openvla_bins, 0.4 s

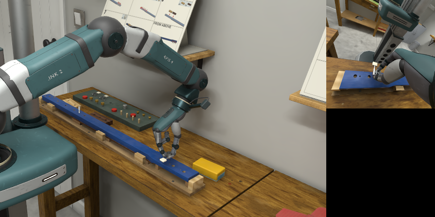R 17 134 1182, 10 98 19, -95 15 -28, 5, tips 14 32 124, 16 60 125, 6 45 62. Base. Camera 1547, 5 -92 -39

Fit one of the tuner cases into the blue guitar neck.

124 130 137 133 103 134 0 128 128 128 128 128 128 128 128 128 128 128 128
